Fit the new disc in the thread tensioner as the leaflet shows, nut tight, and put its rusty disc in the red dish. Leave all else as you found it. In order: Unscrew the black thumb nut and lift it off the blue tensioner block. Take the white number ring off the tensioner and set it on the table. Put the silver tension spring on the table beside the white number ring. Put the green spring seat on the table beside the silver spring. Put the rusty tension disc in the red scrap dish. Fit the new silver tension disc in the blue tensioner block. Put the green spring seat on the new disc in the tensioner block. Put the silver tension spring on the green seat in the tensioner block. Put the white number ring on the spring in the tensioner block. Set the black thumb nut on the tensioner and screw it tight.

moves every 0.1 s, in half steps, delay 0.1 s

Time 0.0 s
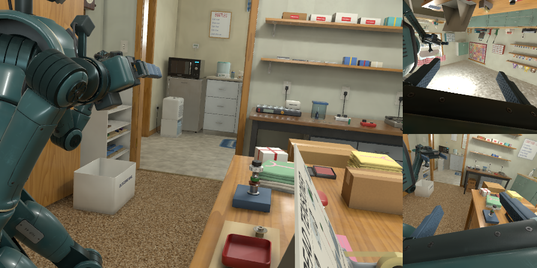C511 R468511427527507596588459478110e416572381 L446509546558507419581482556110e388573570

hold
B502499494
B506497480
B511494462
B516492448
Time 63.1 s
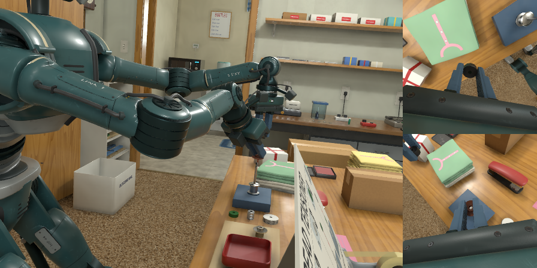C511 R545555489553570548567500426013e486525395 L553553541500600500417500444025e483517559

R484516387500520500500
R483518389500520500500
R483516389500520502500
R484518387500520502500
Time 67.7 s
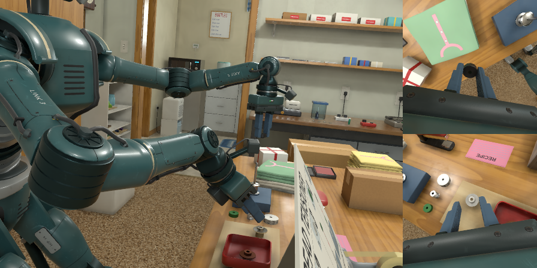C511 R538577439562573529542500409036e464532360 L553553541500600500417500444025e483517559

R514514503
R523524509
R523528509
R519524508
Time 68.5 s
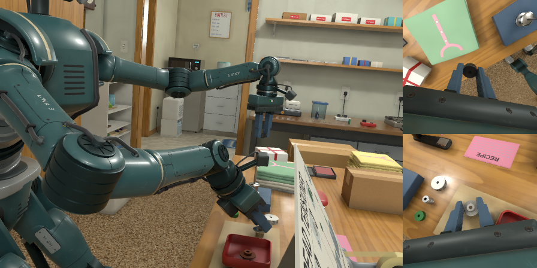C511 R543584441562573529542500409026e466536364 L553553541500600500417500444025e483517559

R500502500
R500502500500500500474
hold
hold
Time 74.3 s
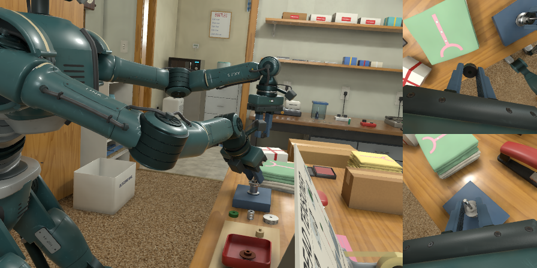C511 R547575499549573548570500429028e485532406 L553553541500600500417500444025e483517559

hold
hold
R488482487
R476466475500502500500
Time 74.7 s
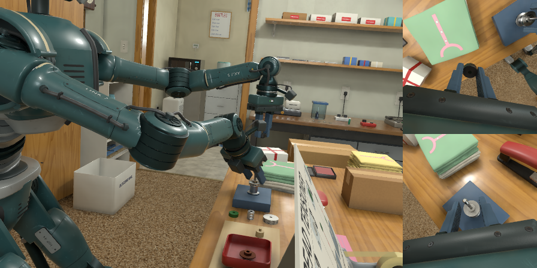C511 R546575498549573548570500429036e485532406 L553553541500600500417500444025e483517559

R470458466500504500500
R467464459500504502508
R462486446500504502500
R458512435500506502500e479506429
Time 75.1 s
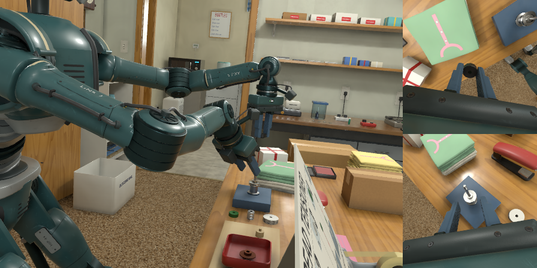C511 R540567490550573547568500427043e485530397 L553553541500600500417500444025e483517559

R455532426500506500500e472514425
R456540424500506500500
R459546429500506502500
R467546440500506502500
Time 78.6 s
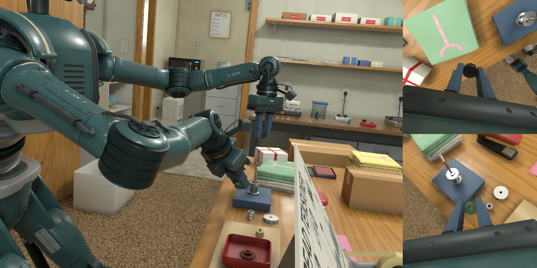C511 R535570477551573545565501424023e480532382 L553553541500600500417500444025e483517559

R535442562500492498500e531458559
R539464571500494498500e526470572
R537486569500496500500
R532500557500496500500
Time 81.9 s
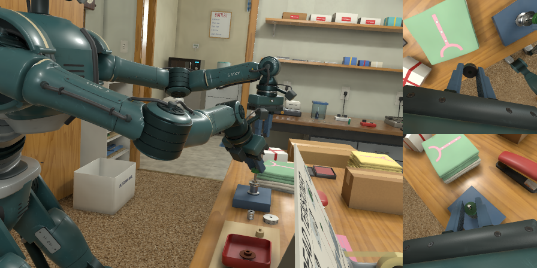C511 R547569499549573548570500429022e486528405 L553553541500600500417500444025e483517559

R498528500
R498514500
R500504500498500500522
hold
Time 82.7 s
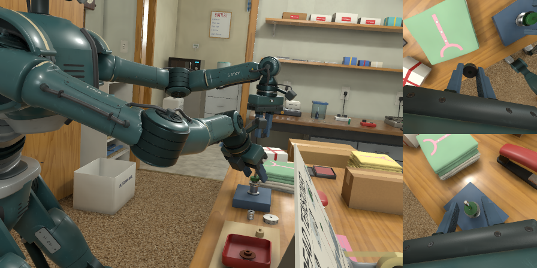C511 R547574499549573548570500429044e485531406 L553553541500600500417500444025e483517559

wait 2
R488484487
R476466475500504500500
R472458464502506500500
R472464458502506500496
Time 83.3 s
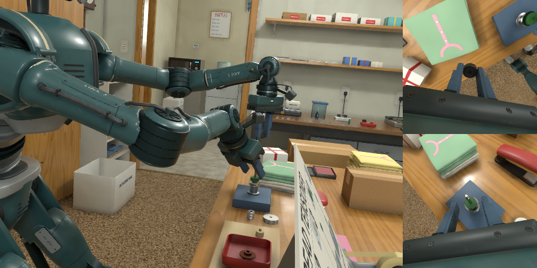C511 R544570496549573547569500428044e485530402 L553553541500600500417500444025e483517559

R475488442500508500500
R479514429500508500500
R483534419500508500500e474514428
R486542418500508500500e469512429
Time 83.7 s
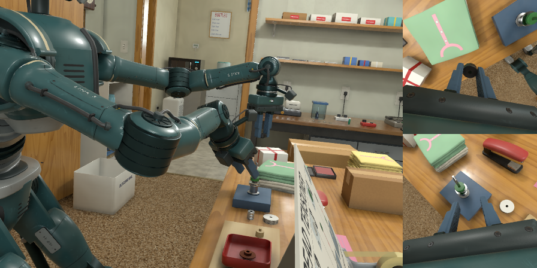C511 R538568482552572545565500424040e483530389 L553553541500600500417500444025e483517559

R488548424500508500500
R492550435500508500500
R500548459500506500500
R508540481500504500500
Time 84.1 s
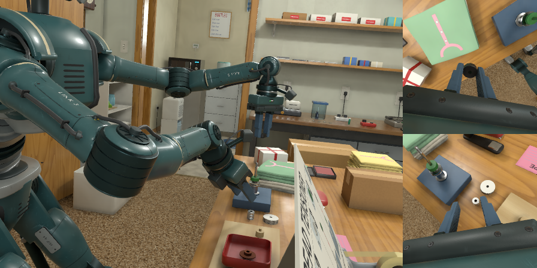C511 R536578467555572542560500420040e475534376 L553553541500600500417500444025e483517559

R507524495
hold
hold
hold
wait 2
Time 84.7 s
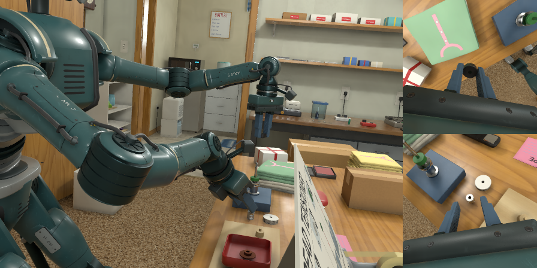C511 R537583465556572541559500420040e474537375 L553553541500600500417500444025e482517559

R500498502
hold
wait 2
R511512508500502500494
R521524516
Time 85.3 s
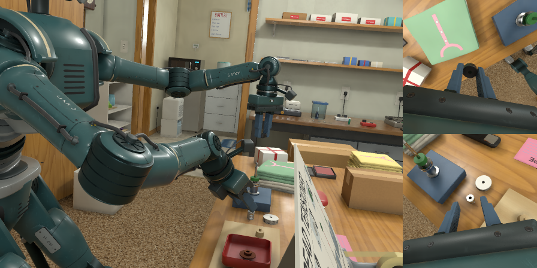C511 R537582466556572541559500419040e474536376 L553553541500600500417500444025e483517559

R521526516
R518522512
R511518508
R507516505
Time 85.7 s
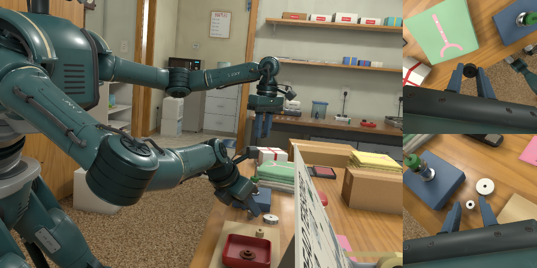C511 R541587469556572541559500419034e475539380 L553553541500600500417500444025e483517559

hold
hold
R500500500
R500500500500500500466
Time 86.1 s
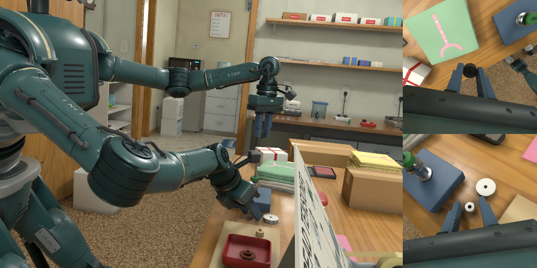C511 R542589469556572541559500419034e475540382 L553553541500600500417500444025e483517559

hold
hold
hold
hold
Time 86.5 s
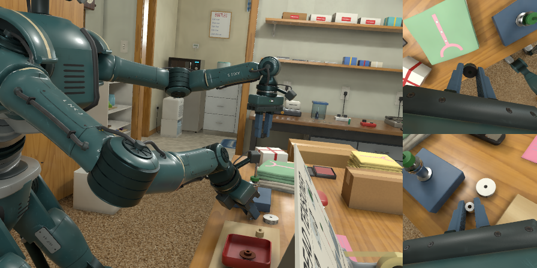C511 R542590469556572541559500419017e475540382 L553553541500600500417500444025e483517559

hold
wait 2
R500482500
R500462502
R502444509500498500500e516468499
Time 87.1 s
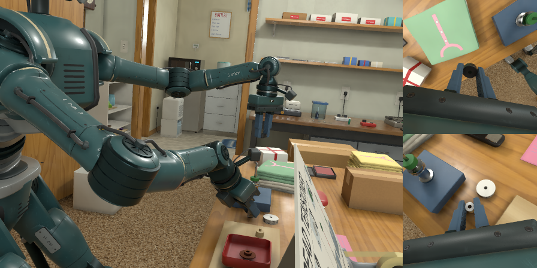C511 R542588469556572541559500419016e476539382 L553553541500600500417500444025e483517559

R503436517500496502500
R503422527500492500500
R504416533500490500500
R506414542500490500500
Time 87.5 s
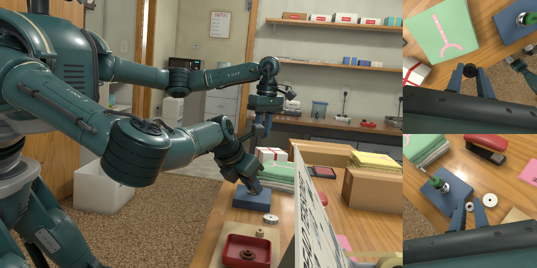C511 R543572474554572543562500421016e479532382 L553553541500600500417500444025e483517559

R508422553500490500500
R511442569500490500500
R513464580500490500500
R512486576500492500500
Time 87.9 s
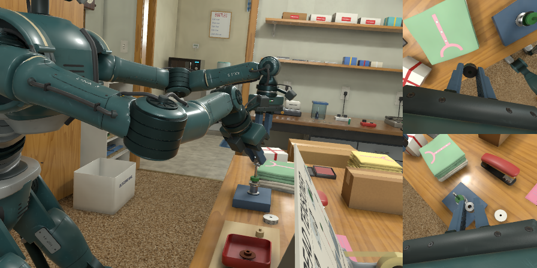C511 R545557487551572547568501426016e485524391 L553553541500600500417500444025e483517559

R510500563500494498500
R504514540
R502520521
R500514508
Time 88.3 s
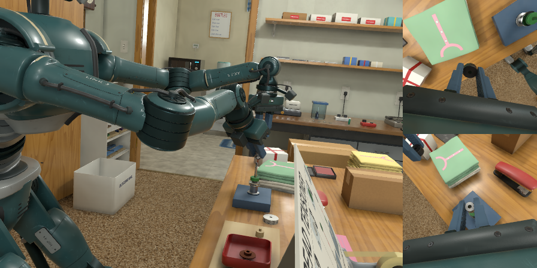C511 R547558498549572549570500429016e488523403 L553553541500600500417500444025e483517559

hold
hold
R500502500
R502504500
R502506500e500496498
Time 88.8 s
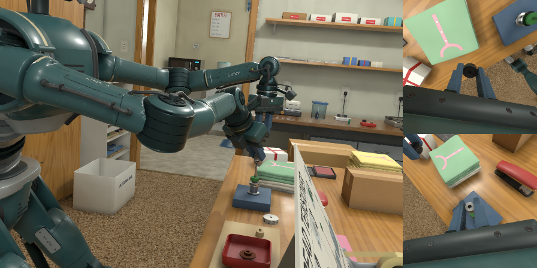C511 R547559499549572549570500429016e487524404 L553553541500600500417500444025e483517559

R500506500
R500506498
R500508500
R500508500
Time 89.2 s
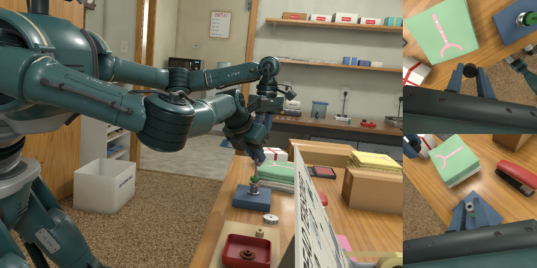C511 R547560499549572549570500429016e488524404 L553553541500600500417500444025e483517559

hold
hold
R500494500
R500486500
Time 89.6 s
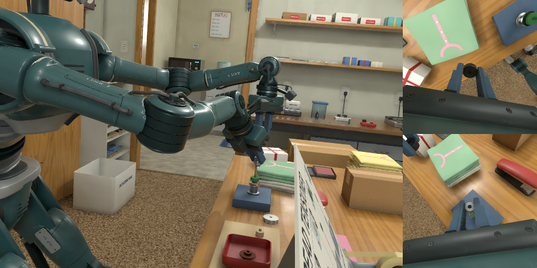C511 R547561499549572549570500429016e487525404 L553553541500600500417500444025e483517559

R500488500
hold
R500500500
R500504500
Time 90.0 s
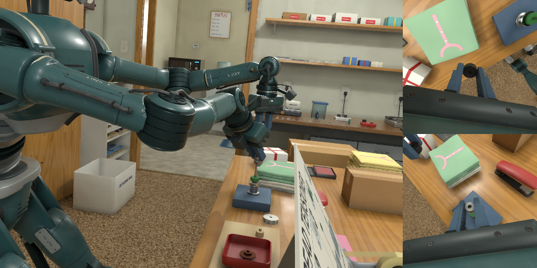C511 R547559499549572549570500429016e488524404 L553553541500600500417500444025e483517559

R500506500
R500506500
R500506500
R500506500
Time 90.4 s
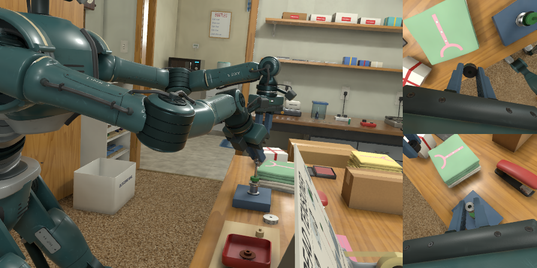C511 R547560499549572549570500429016e488524404 L553553541500600500417500444025e483517559

hold
hold
R500500500
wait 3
R502504500495500505500
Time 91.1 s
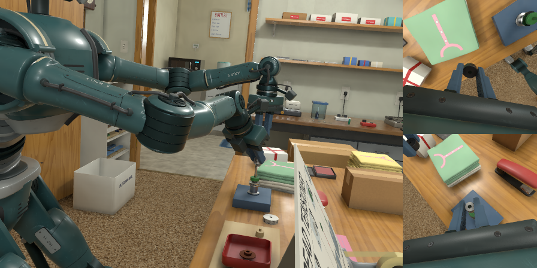C511 R547561499549572549570500429016e487525404 L553553541500600500417500444025e483517559

R502508502492500509500
R502508502493498507500
R502510502
R502512502500500500500
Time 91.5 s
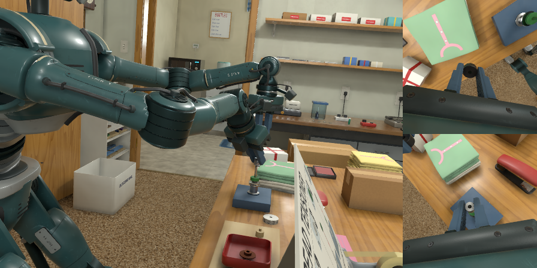C511 R547562499546576546571500429016e488523407 L553553541500600500417500444025e483517559

R500512502
R502508502
hold
R502502502
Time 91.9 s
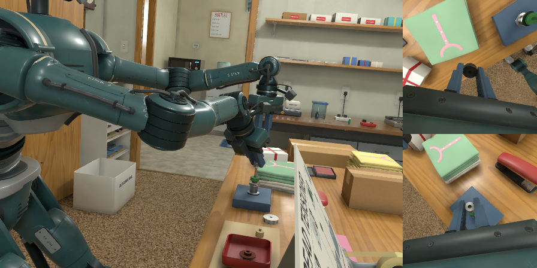C511 R547564499546576546570500429016e488524407 L553553541500600500417500444025e483517559

hold
R502502502502500498500
R500506502505500495500
R500510502507500493500
R500520500507500495500
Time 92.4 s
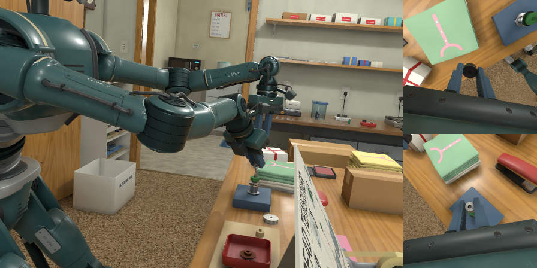C511 R547564499547575547570500429016e487525406 L553553541500600500417500444025e483517559

R500530500
R500528500500500498500
R500518500
R498510500500500500500
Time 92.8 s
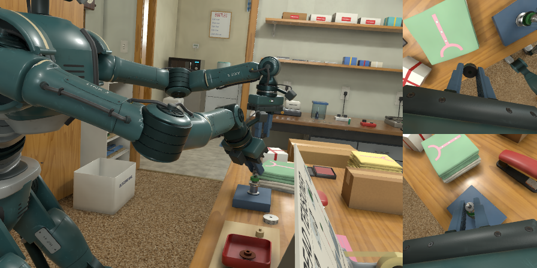C511 R547570499549572549571500429016e486529405 L553553541500600500417500444025e483517559

R500504500500500500524
hold
hold
hold
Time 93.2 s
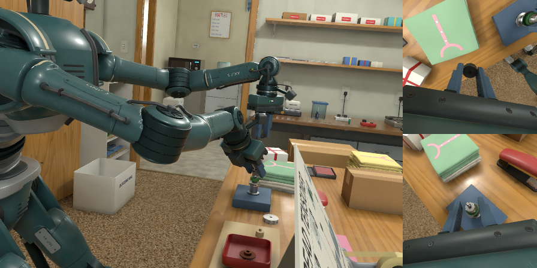C511 R547571499549572549571500429035e486529405 L553553541500600500417500444025e483517559

hold
hold
R488482487500502500500
R477464473500506500516
R473458460500508500500
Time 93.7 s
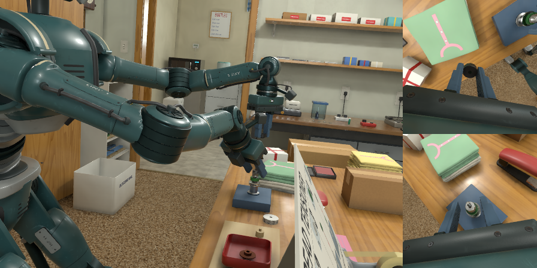C511 R546570498549572549570500429040e486529404 L553553541500600500417500444025e483517559

R475468450500508500500
R492498435500510500500
R509528422502510500500
R519548416502510500500e476516438
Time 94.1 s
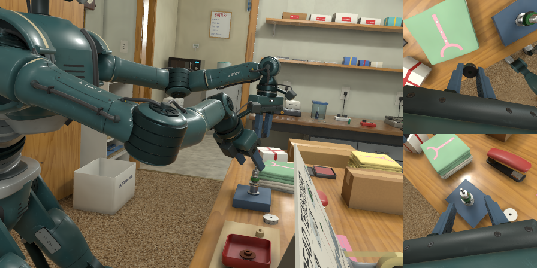C511 R541563487553572545565500424056e485527393 L553553541500600500417500444025e483517559

R521552416500510500500e475514442
R521556423500512500500e474520454
R523556435500512500500e476522467
R523550458500508500500e485520485
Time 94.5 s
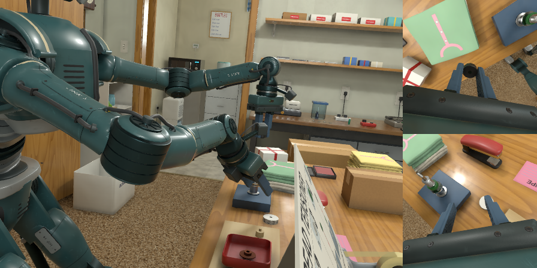C511 R545574469556571542559500419056e479531380 L553553541500600500417500444025e483517559

R518542481500506500500e494516501
R511526496
hold
hold
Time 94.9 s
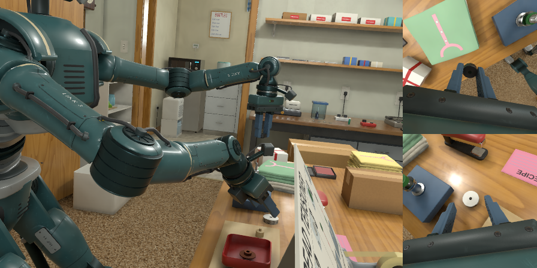C511 R549583464558571539555501416056e477535379 L553553541500600500417500444025e483517559

hold
R511512506
R522522514
R523526517
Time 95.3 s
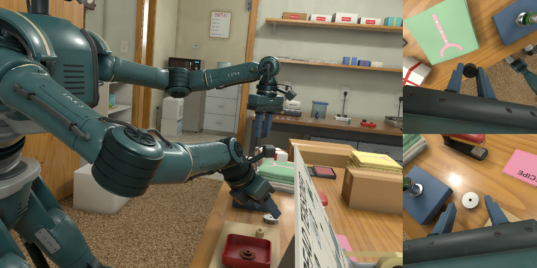C511 R551585464558571539555500416056e477535380 L553553541500600500417500444025e483517559

R518522512
R511518506
R507514505
R504508503
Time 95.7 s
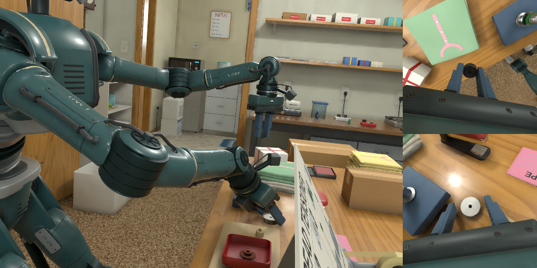C511 R554589467558571539555501417056e478537385 L553553541500600500417500444025e483517559

hold
hold
R500500500500500500460
R500500500500500500460
R500500500500500500460
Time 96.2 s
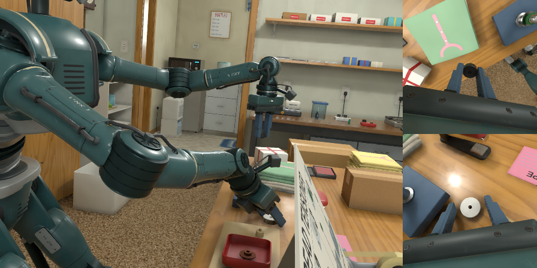C511 R554590467558571539555500417052e478538386 L553553541500600500417500444025e483517559

R500500500500500500460
R500500500500500500463
hold
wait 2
R500482500
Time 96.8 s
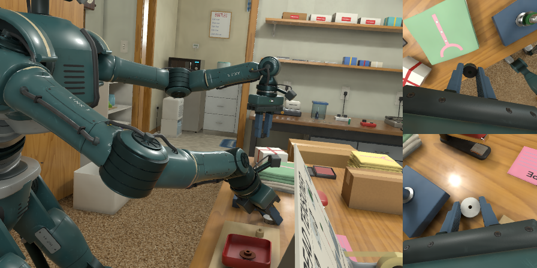C511 R554590467558571539555500417036e478538386 L553553541500600500417500444025e483517559

R500460502
R498442512500498500500
R494434521500494500500
R491424533500490500500
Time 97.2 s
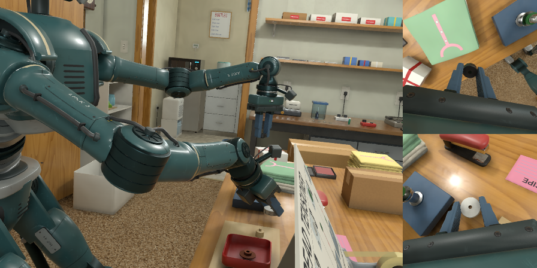C511 R554583468558571539555501417036e479535385 L553553541500600500417500444025e483517559

R490416541500488500500e520454512
R486414550500486500500
R485422556500486500500
R482442570500488500500
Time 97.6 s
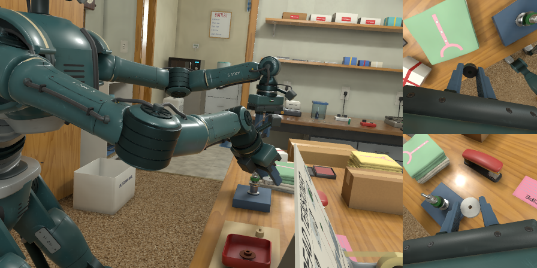C511 R552565477555571544562501422036e484526388 L553553541500600500417500444025e483517559

R480464582500488500500
R480486580500490500500
R484502562500492500500
R490514541
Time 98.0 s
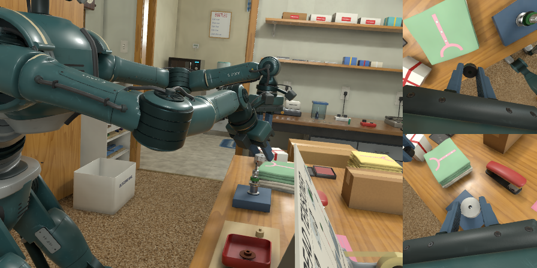C511 R548557493550571548569501427036e487522399 L553553541500600500417500444025e483517559

R494520521500498498500
hold
hold
R500500500
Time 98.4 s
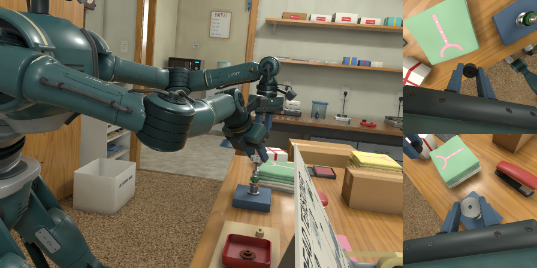C511 R547560499550571550570500429036e487524403 L553553541500600500417500444025e483517559

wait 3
R500502500
R502504502
R502506502
R500506500
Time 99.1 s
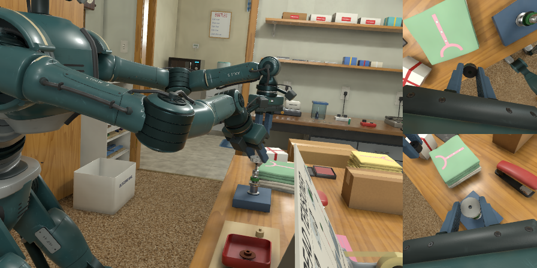C511 R547560499550571550570500429036e487524404 L553553541500600500417500444025e483517559

R500508498
R500508500
hold
R500508500500500502500
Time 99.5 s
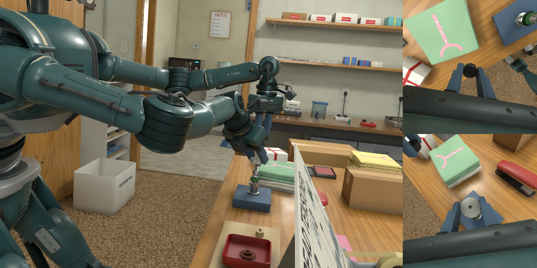C511 R547561499550571550571500429036e487525404 L553552541500600500417500444025e483517559

hold
hold
R502502500495500503500
R502506500490500508500
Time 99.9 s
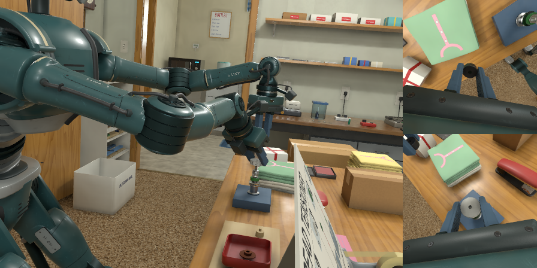C511 R547562499549571550571500429036e487525404 L553553541500600500417500444025e483517559

R502508500493500507500
R502510500497500504500
R502512500500500500500
R500510500
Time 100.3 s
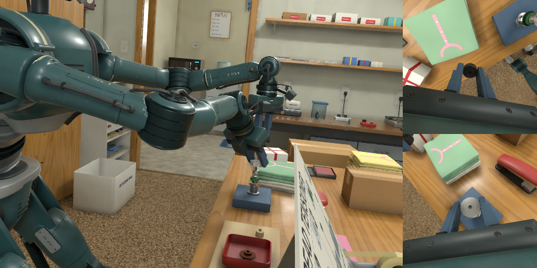C511 R547564499546576546571500429036e488524406 L553552541500600500417500444025e483517559

R502508502502500498500
hold
hold
hold
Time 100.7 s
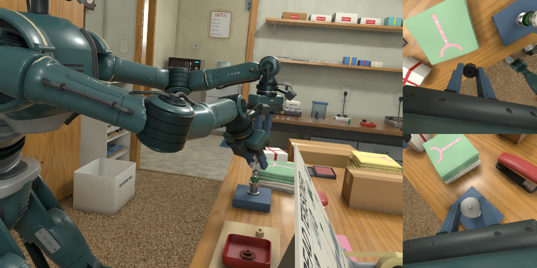C511 R547565499547575547571501429036e487525406 L553552540500600500417500444025e483517559

R500502502503500496500
R500504502505500495500
R500508502505500495500
R500508502505500495500
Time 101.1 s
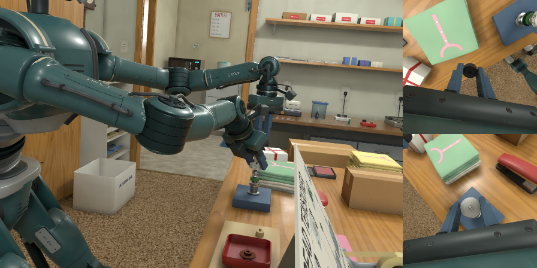C511 R547565499548573548570500429036e487526405 L553553541500600500417500444025e483517559

hold
R500502502502500500520
hold
hold
